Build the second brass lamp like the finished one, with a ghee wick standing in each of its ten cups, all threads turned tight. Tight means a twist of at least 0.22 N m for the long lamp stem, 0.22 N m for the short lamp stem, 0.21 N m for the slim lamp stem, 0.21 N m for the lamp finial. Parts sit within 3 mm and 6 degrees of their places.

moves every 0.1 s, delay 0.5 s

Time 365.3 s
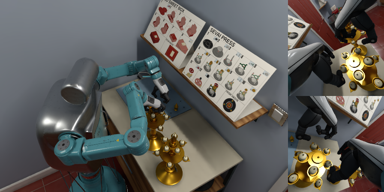C546 R512755464502599513599499488031t515515607i516578607m506543574e491714388 L521755486492599491426500567030t516484607i516422607m506456574e479752555

Lt503509512i501488514m499499520
Lt500518516i503478516m498478542
Lt498522512i505478509m500445544
Lt499518504i506488502m501447528
Lt499510499i505496499m502464507
Li503499500m501482499
hold
Lm500495500
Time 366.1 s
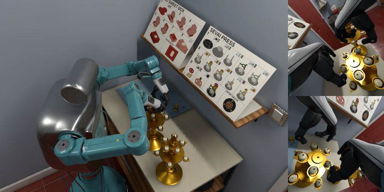C546 R512755464502599513599499488031t515515607i516578607m506543574e491714388 L521755486492599491426500567071t517502624i518398625m504435618e479752555

R501498496500498500500 L501502502500498500500t500489501i500510501m500509500
R502494489499494500500 L503505505500494500500t500483501i500512501m500513500
R503489480498489500500e497494473 L506509509500489499500t500483501i500512500m500512500
R505485471497485501500e495493464 L507512512500485499500t499486500i500511500m500511500
